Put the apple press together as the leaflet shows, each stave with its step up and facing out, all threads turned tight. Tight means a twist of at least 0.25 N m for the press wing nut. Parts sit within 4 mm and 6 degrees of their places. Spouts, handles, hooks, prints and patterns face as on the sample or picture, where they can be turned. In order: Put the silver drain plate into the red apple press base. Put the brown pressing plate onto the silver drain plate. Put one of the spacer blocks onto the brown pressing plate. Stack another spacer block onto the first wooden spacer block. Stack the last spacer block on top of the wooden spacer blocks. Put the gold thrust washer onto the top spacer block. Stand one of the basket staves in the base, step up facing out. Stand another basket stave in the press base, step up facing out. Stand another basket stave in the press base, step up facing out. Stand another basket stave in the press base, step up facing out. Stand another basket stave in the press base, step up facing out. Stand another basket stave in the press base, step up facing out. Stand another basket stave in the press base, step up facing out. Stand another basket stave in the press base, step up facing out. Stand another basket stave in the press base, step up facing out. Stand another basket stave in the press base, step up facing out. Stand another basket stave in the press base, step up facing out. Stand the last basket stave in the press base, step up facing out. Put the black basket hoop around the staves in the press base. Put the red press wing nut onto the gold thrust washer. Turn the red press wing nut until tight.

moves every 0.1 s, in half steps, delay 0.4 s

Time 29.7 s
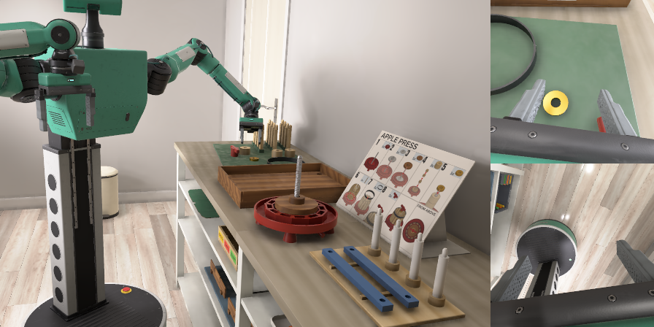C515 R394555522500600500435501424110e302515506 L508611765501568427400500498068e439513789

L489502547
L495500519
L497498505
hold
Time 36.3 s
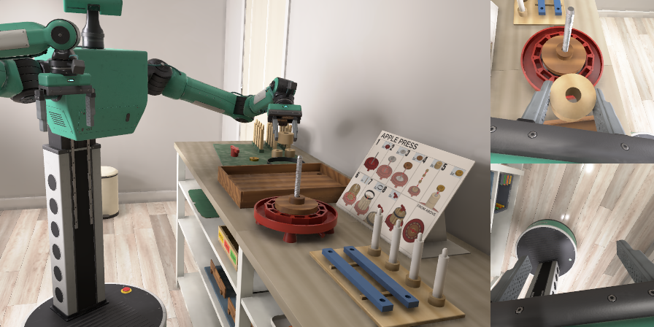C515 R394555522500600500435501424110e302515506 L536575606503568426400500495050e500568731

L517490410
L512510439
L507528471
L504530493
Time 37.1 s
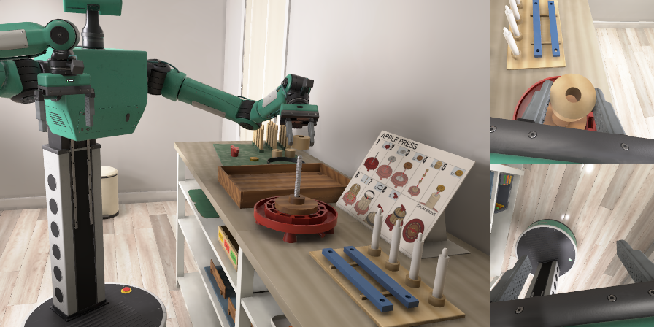C515 R393556522501600500435501424110e302515507 L543572566504568427400501495050e507567687

hold
hold
L499498506
hold
L499498504
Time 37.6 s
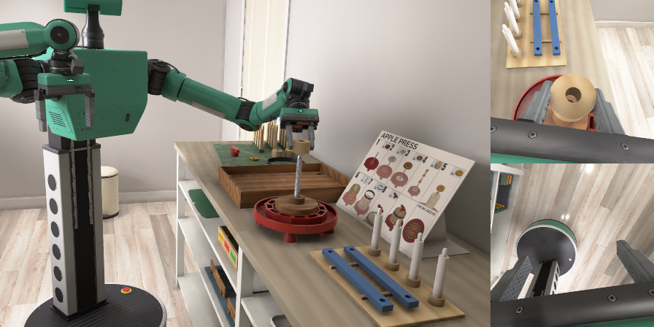C515 R393555522501600500435501424110e302515507 L543573566504568426400500495050e506568687

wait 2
L498506501498500500500
L496516501
L498522501
L500524502
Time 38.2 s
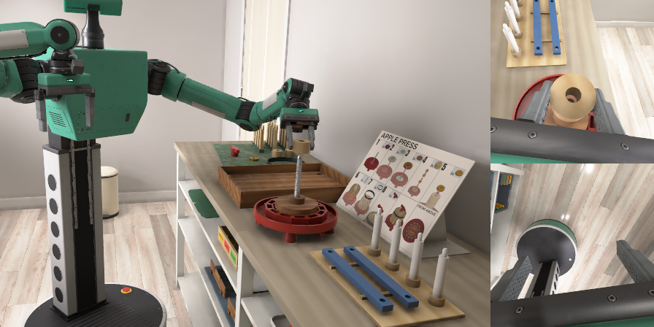C515 R393555522501600500435501424110e302515507 L543573567504568426400500495050e506568687

L500536502
L498550501
L500564502
L500574502
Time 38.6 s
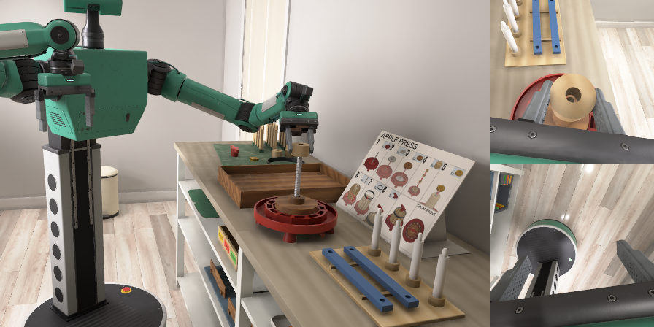C515 R393555522501600500435501424110e302515507 L543576567504567426400501495050e506570688

L500578502
L500576502
L499562504
L499546504
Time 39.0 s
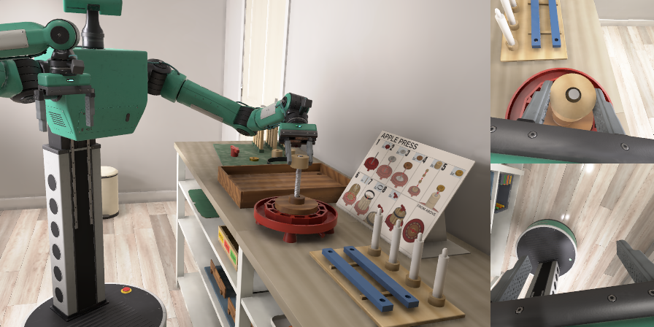C515 R393555522501600500435501424110e302515507 L543586567504567426400500495050e504574689

L500532502
L500518502
L500508502
hold
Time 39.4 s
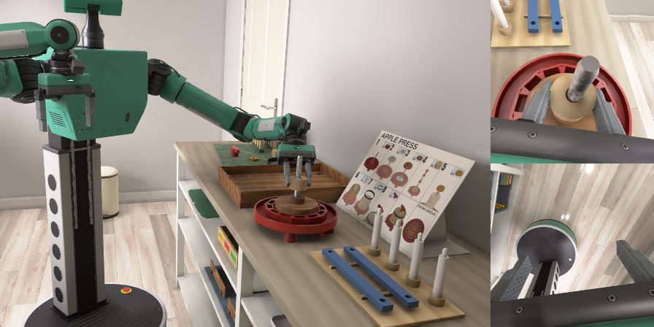C515 R393555522501600500435501424110e302515507 L543603567504567426400500495050e501582691

hold
L500500502500500500532
hold
hold
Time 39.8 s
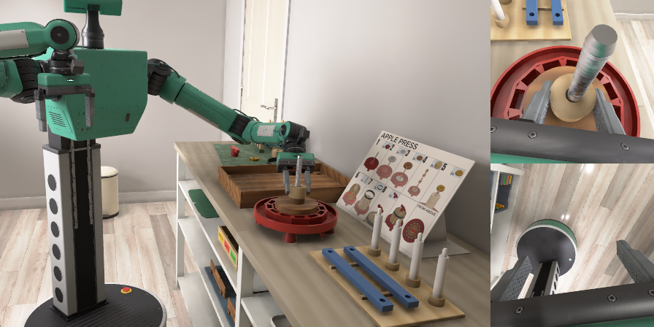C515 R393555522501600500435501424110e302515507 L543607567504567426400501495050e500583691

hold
hold
hold
hold
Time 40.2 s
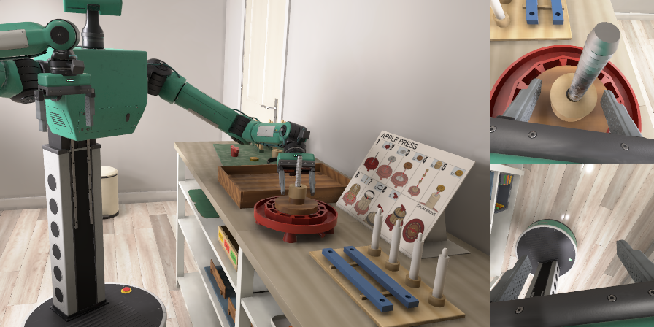C515 R394556522500600500435501424110e302515507 L543607567504567426400501495082e500583690

hold
hold
L498496501
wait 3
L499488512
L498476526
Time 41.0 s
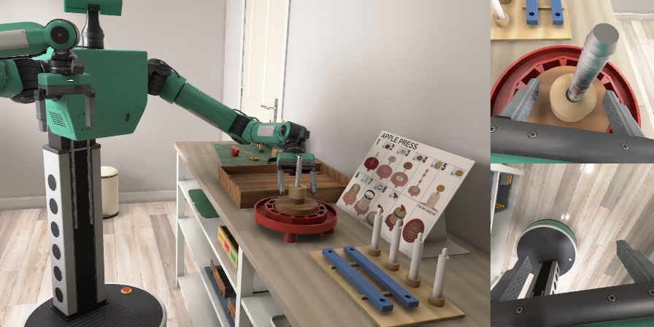C515 R393555522501600500435501424110e302515507 L543607567504567426400501495082e500583690

L497456549500498500500
L498446571500494500500
L503458593500482500500
L507480611500470500500
L512498624500458502500
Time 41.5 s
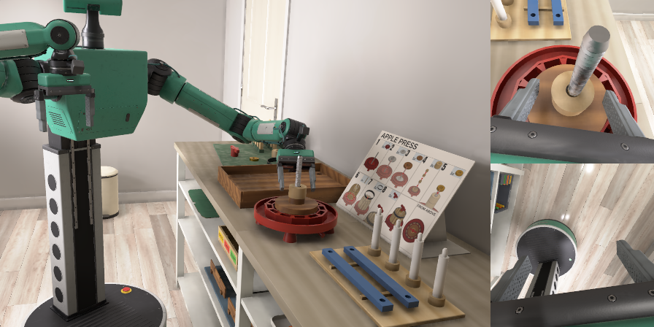C515 R394556522500600501435501424110e302515507 L543603572504567426400501495082e501581696

L516506635500452502500
L515512639500450502500
L515512639500448500500
L515512639500448500500
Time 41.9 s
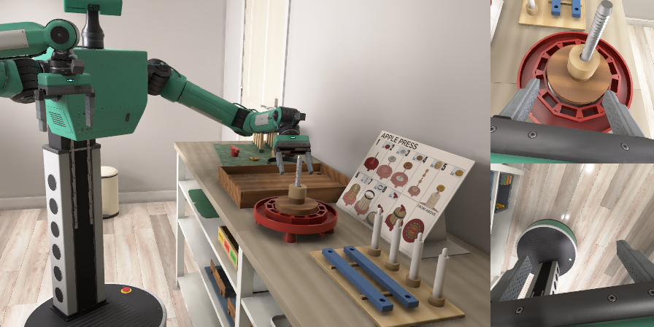C515 R393555522501600500435501424110e302515507 L544597594519567429403501474082e500578718

L514512641500448502500
L514512643500448502500
L514512643502446500500
L513512645502446500500
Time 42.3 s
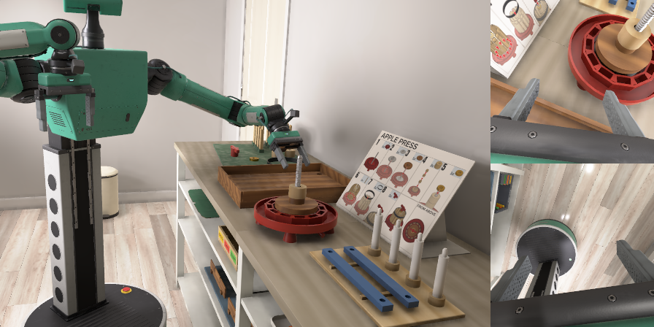C515 R394555522501600500435501424110e302515507 L548599619541567438417501445082e495574737

L511512644500448502500
L511512644500448502500
L509512644501446502500
L509512646501446502500
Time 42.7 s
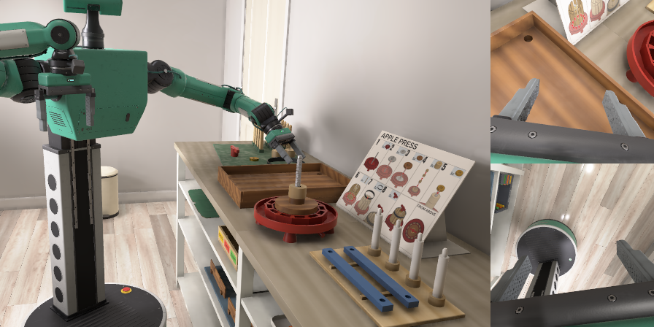C515 R394555522500600500435501424110e302515506 L551602653563567461447501415082e484557761

L507512645500446502500
L507512647500446500500
L507512647500446500500
L505512647500446502500
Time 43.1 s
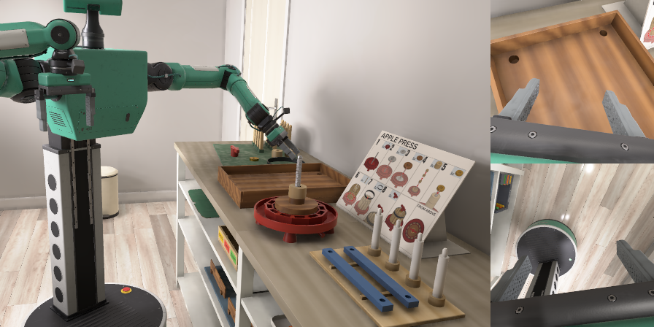C515 R394555522500600500435501424110e302515506 L554604679572568484478500402082e480538768

L503512646500446502500
L503512646500446500500
L501512646502446500500
L501512644501448502500
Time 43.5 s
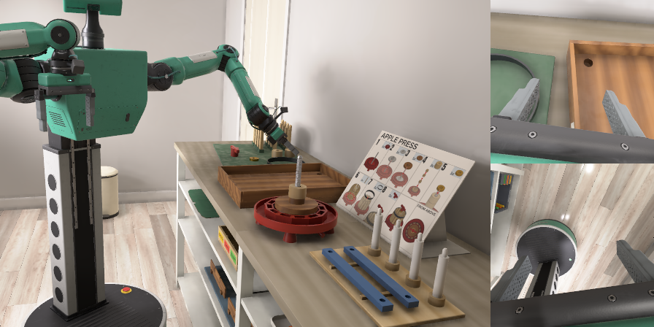C515 R394555522500600500435501424110e302515506 L556607714572568515520500402082e476514769

L499510644500448502500
L499510644500446500500
L497510637500448500500
L497510620500454502500
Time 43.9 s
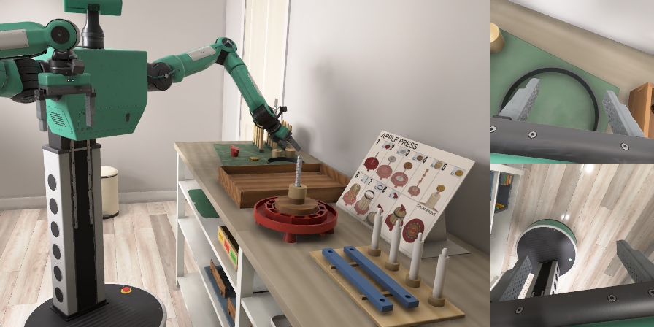C515 R394555522500600500435501424110e302515506 L557609740563568538552500414082e474510769

L497508600500462502500
L496506571500474500500
L496502542500484500500
L498498518500492500500
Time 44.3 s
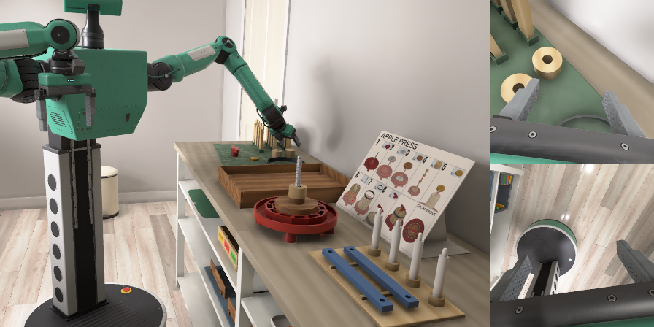C515 R394555522500600500435501424110e302515506 L557612773543568560582500442082e474509770

hold
hold
hold
hold
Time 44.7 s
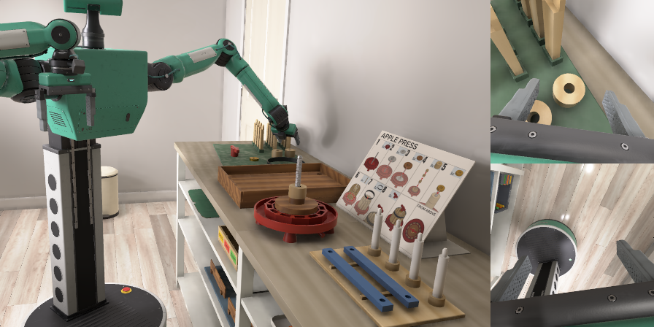C515 R394555522500600500435501424110e302515506 L557613783534568565589500454082e474511770

hold
L497498497
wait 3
L500504508
L504514517
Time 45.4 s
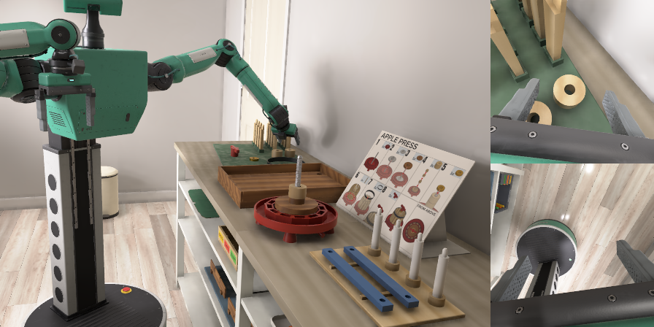C515 R394555522500600500435501424110e302515506 L557613783533568565589500454082e474511770

L510532527
L511544531
L507548522
L502544509
L498532500
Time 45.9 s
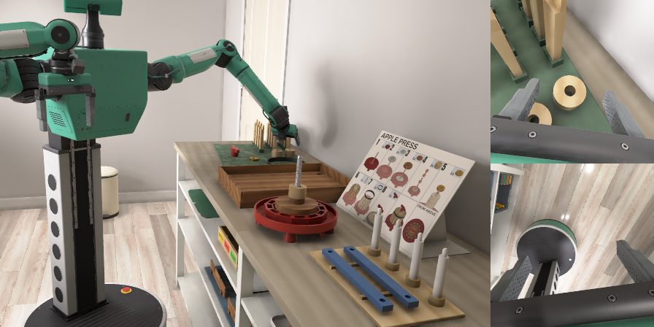C515 R394555522500600500435501424110e302515506 L558615785533568565589500454082e475515770

L496520499
L496508499
hold
hold
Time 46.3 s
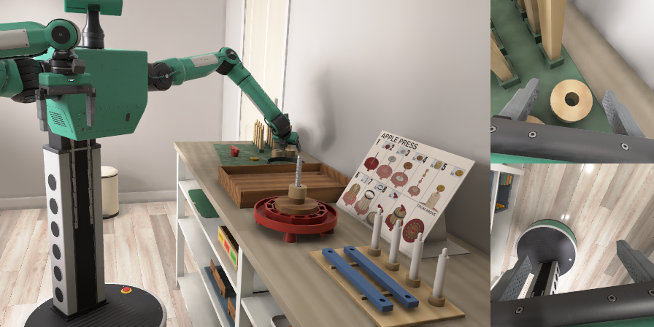C515 R394555522500600500435501424110e302515506 L560624789533568565589500454082e477521770

L498498500500500500460
L498498500500500500460
L498498500500500498460
L498496500500500498460
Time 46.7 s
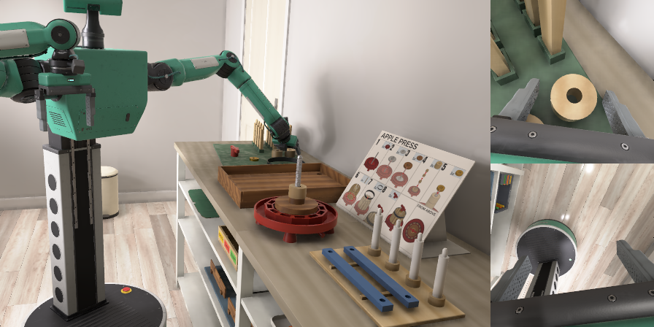C515 R394555522500600500435501424110e302515506 L560627789533568565589500454082e477524770

L498496500500500500490
L498498500500500500490
L498498500500500500490
hold
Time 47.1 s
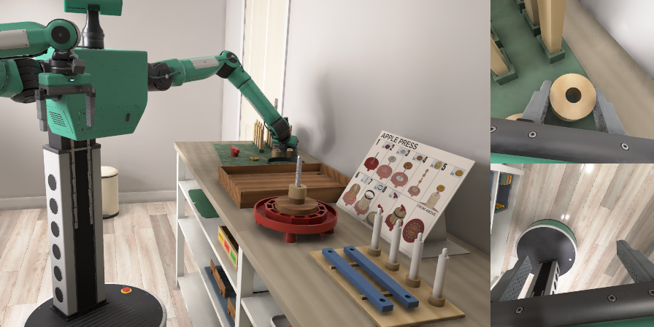C515 R394555522500600500435501424110e302515506 L560627789534568565589500454050e477524770

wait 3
L496482501
L496466499
L497448485500504500500
L496438464500510500500
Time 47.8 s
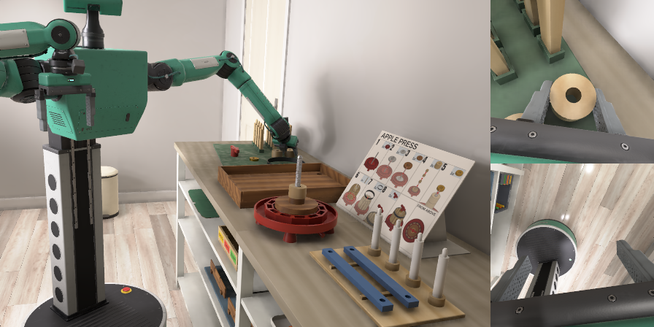C515 R394555522500600500435501424110e302515506 L560627789533568565589500454050e477524770

L496444429500520498500
L497456401500530498500
L496466378500536500500
L496464370500538500500e499478494
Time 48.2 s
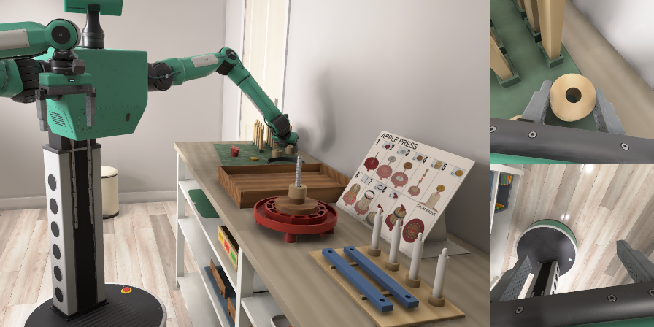C515 R394555522500600500435500424110e302515506 L560622788534568565588500453050e476519770

L495466365500540500500
L495466365498542500500
L495464363498542500500
L493464363500540500500
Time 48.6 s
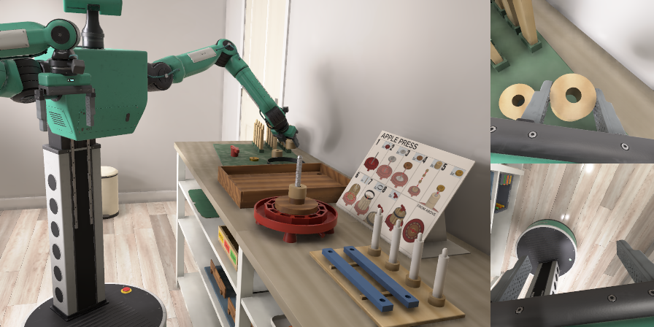C515 R394555522500600500435501424110e302515506 L559612765548568555575500434050e474510769

L493466363500540500500
L493466363498540500500
L493464365498540500500
L491464364499542498500
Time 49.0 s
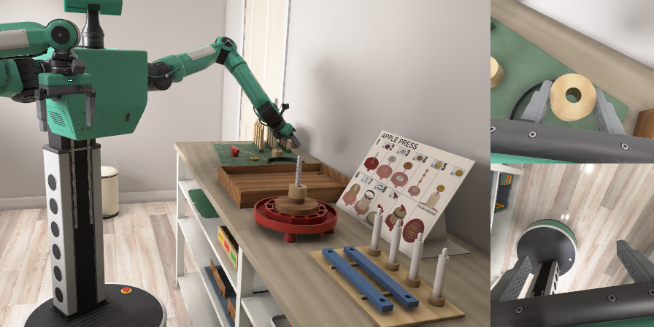C515 R394555522500600500435501424110e302515506 L558606740561568541556500417050e474509769

L491466362499542498500
L491466362498540500500
L491466364500540500500
L491464364500540498500
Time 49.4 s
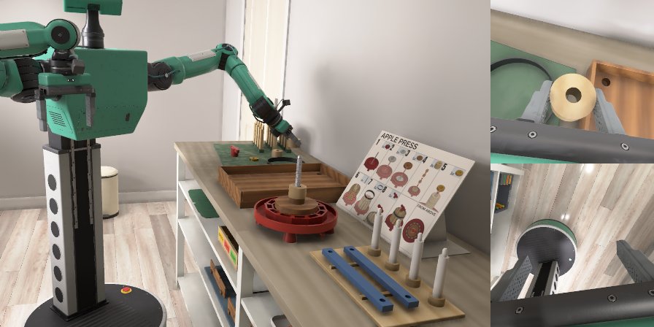C515 R394555522500600500435501424110e302515506 L557599711569569522530500405050e477517770

L489464364499540498500
L489464362499542498500
L487464361500542500500
L487464363500540500500
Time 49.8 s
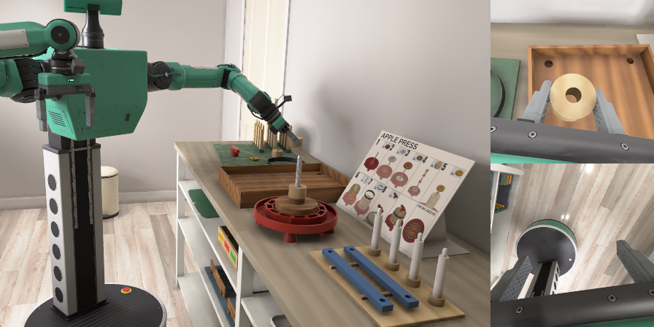C515 R394555522500600500435501424110e302515506 L555592682572569500501500400050e481542767

L485466363498540500500
L485466363499542498500
L484464365499542498500
L484464365498540500500
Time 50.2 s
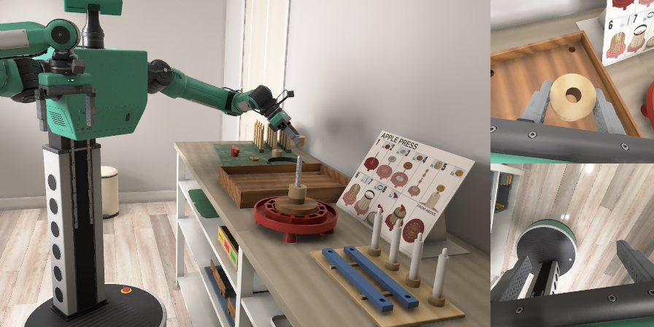C515 R394555522500600500435501424110e302515506 L553585653569569479472500404050e489567751

L484466367500540500500
L486466367500540500500
L484464367498540500500
L483464369498540500500
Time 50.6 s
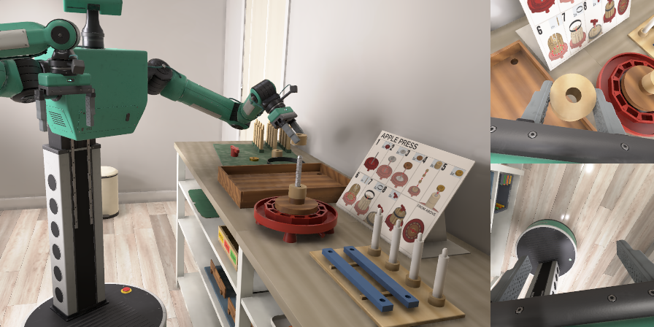C515 R394555522500600500435501424110e302515506 L550577620559569457442499419050e499577723

L484468377500538500500
L487472390498534500500
L489492417498526500500
L492512445498516500500
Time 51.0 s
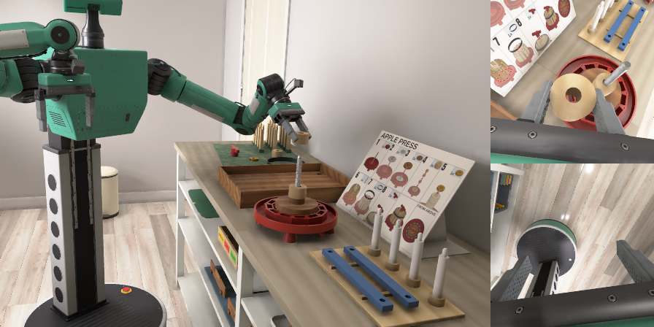C515 R394555522500600500435501424110e302515506 L547571591544569442421499439050e504575700

L498528475500508502500
L501530494
L500520502
hold
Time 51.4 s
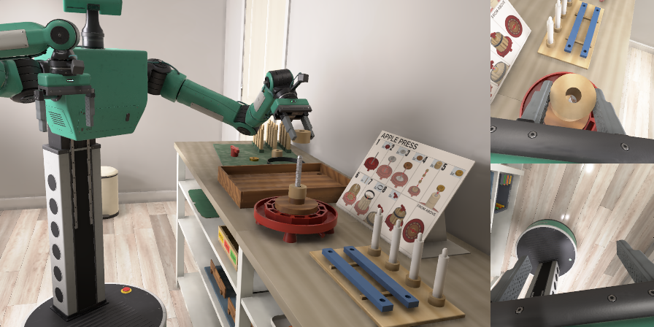C515 R393556522500600500435501424110e302515507 L544567569529569434409499459050e504572684

hold
hold
hold
hold
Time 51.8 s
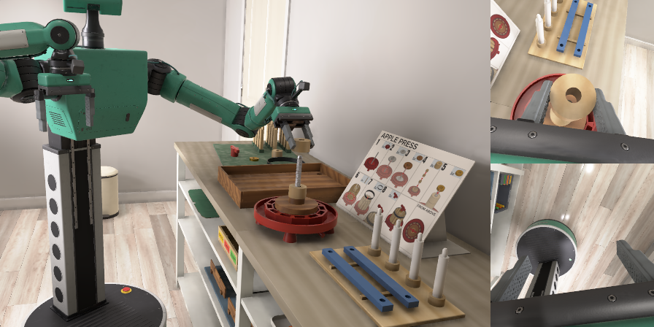C515 R393555522501600500435501424110e302515507 L544573567527569433408498461050e504574684

L501498506
L501498506
hold
L499498504
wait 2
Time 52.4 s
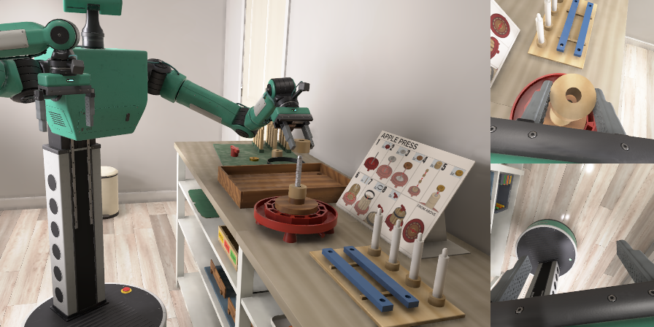C515 R393556522501600500435501424110e302515507 L544573567528569433408498461050e504574684

L498504501500502498500
L496512501501502496500
L496518501
L497520503
L499524504
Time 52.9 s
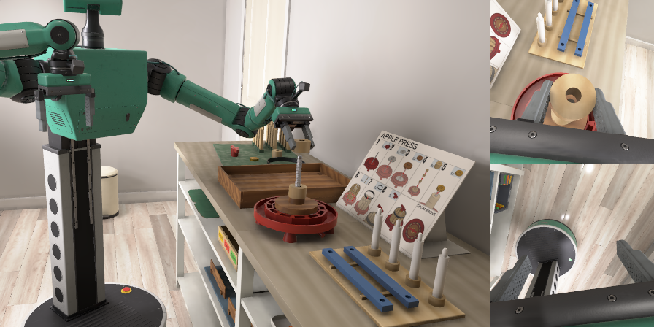C515 R393555522501600500435501424110e302515507 L544573567527569433408499461050e504574684

L500528502
L500542502
L498556501
L499566504
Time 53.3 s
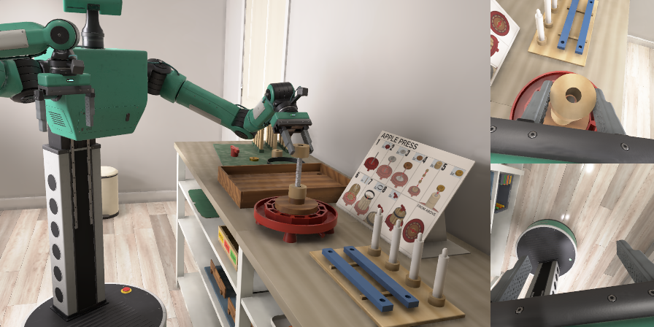C515 R393555522501600500435501424110e302515507 L544577567528569433408500461050e503576685

L500564502
L500554502
L500538502
L499524504
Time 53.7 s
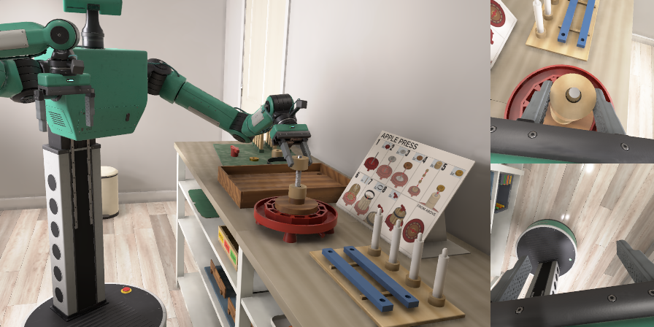C515 R393555522501600500435501424110e302515507 L543587567528569433408500462050e501580687

L499514504
L500508502
hold
hold
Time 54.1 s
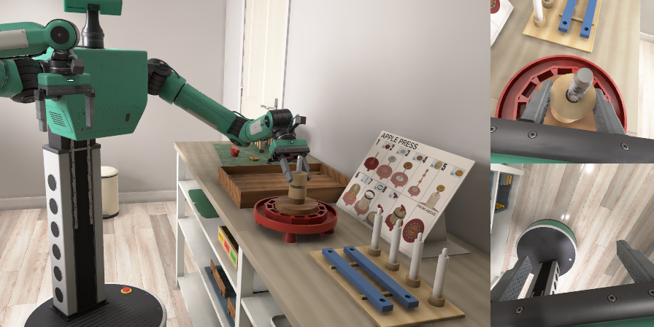C515 R393555522501600500435501424110e302515507 L544598567528569433408500462050e499584688

hold
L498500501500500500532
hold
hold
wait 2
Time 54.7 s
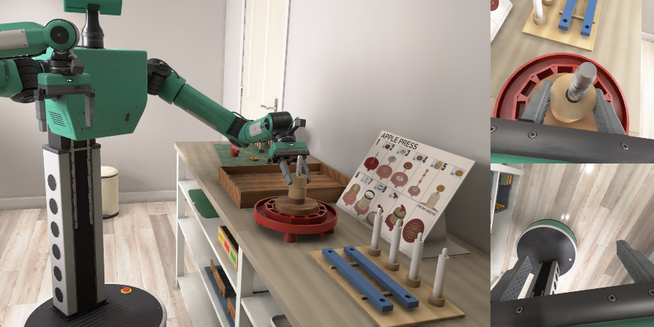C515 R393555522501600500435501424110e302515507 L544599567528569433408500462050e499585689

hold
L495488511
L490476524
L483458545
L481448563498496500500
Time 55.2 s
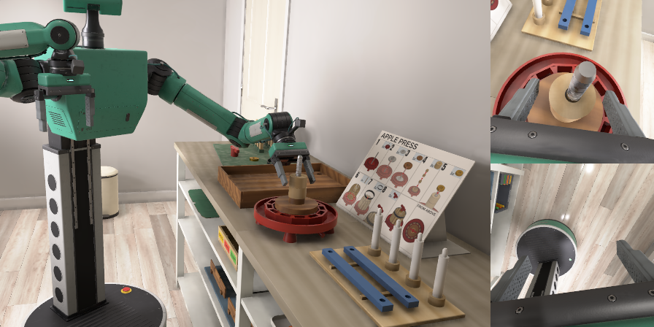C515 R393555522501600500435501424110e302515507 L543599567528569433408500462082e499585689

L484458585500486500500
L492480603500474502500
L501502619500464502500
L504514632500458500500
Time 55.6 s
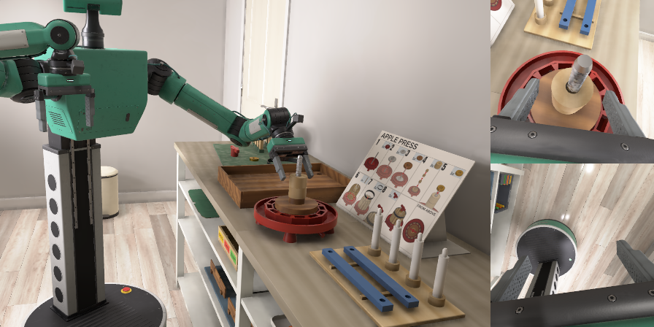C515 R393556522501600501435501424110e302515507 L541593573528569433408500461082e500584697

L507518639500456500500
L506518641500454500500
L506518641500454500500
L506518641500454500500
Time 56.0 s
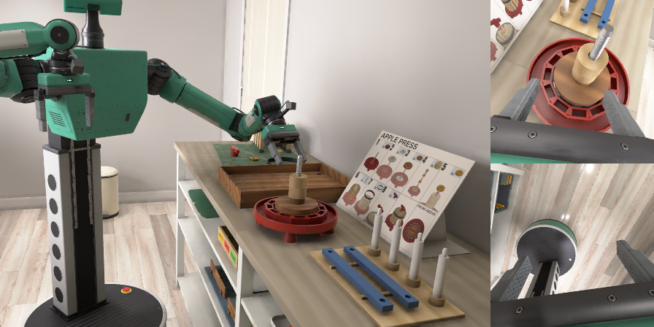C515 R393555522501600501435501424110e302515507 L540590595541569440418500443082e497584717

L506518641501454502500
L504518643501452502500
L504518643500452500500
L504518643500454500500
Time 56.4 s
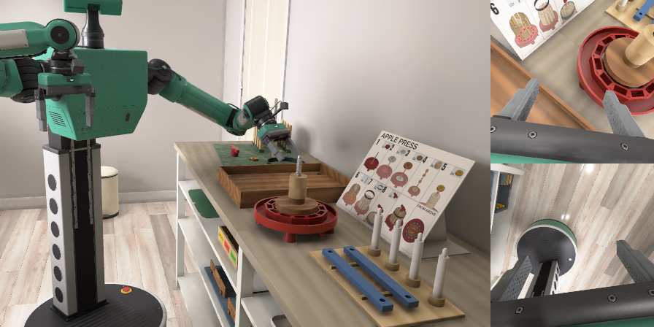C515 R393555522501600500435501424110e302515506 L542594624559568456440500420082e490580739

L503520645502454500500
L501520646502452500500
L501518638502454500500
Re504500499 L499514627500458500500e501308515
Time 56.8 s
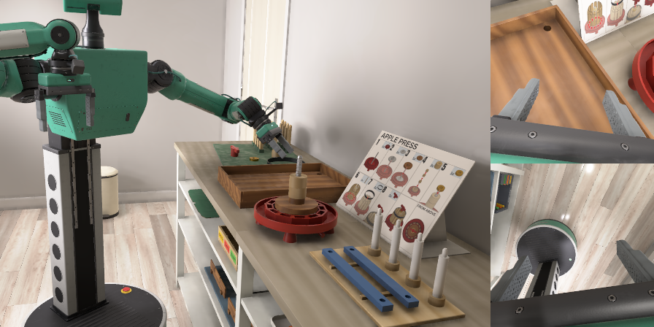C515 R394555522501600500435501424110e302515506 L542597650569568475466500406082e485572754

L499514629500458500500e499320494
L498512639500454500500
L495516643501454502500
L495518643501454502500
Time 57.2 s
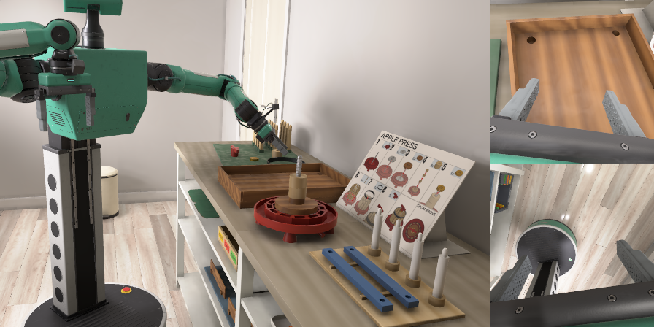C515 R394555522500600500435501424110e302515506 L543601679573568498498500400082e480544768

L495518643500454502500
L494518640500452500500
L494516640500452500500e489468495
L492516638502454500500e493474494
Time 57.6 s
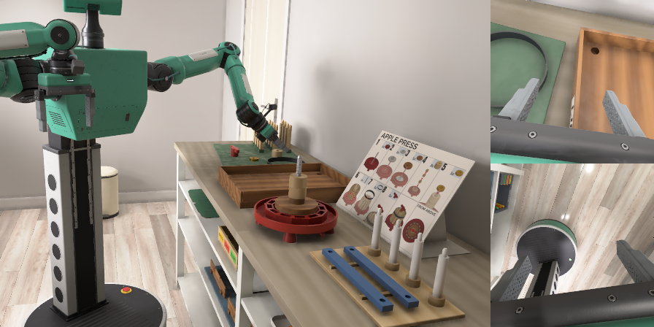C515 R394556522500600500435501424110e302515506 L543604707570568521529500404082e478512767

L492516638502454500500
L491516635500454502500
L492514623500458502500
L491512607500464500500
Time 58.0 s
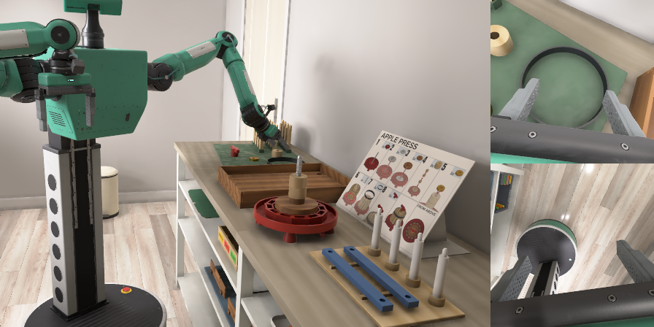C515 R394555522500600500435501424110e302515506 L543608737559568543559500419082e474502766

L492510578502474500500
L495504548502484500500
L497500522500492500500
L498498508
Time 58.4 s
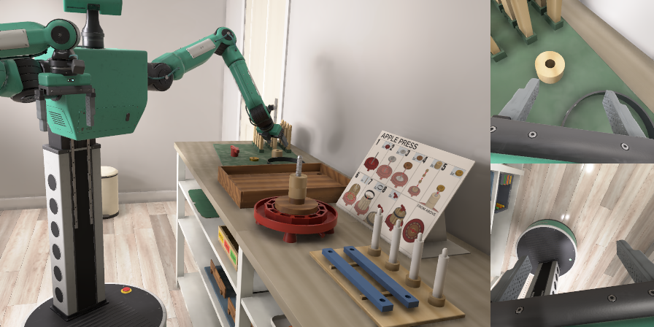C515 R394555522500600500435501424110e302515506 L542611765542568560582500442082e473499766

hold
hold
hold
hold
